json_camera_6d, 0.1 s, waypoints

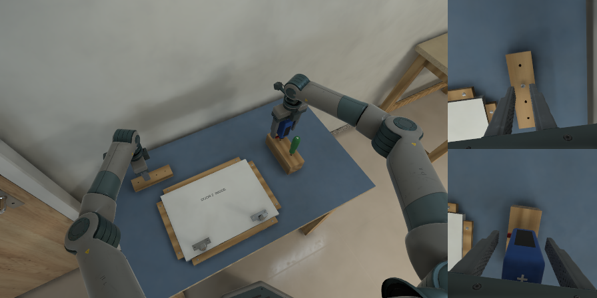R 248 -77 1155, -1 52 85, 90 -37 24, 85. L -321 104 1125, 0 52 85, -45 -76 47, 26. Base. Camera 1086, 1 -52 -85
{"right": {"position": [0.248, -0.077, 1.155], "rotation": [-0.440, -0.769, 0.464, 0.898, -0.371, 0.236], "gripper": 0.085}, "left": {"position": [-0.321, 0.104, 1.125], "rotation": [-0.894, 0.383, -0.231, -0.447, -0.764, 0.465], "gripper": 0.026}, "base": [0.000, 0.000, 0.000]}

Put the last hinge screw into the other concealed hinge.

{"right": {"position": [0.248, -0.076, 1.155], "rotation": [-0.440, -0.769, 0.465, 0.898, -0.371, 0.236], "gripper": 0.085}, "left": {"position": [-0.322, 0.105, 1.127], "rotation": [-0.894, 0.380, -0.236, -0.448, -0.767, 0.460], "gripper": 0.026}, "base": [0.000, 0.000, 0.000]}
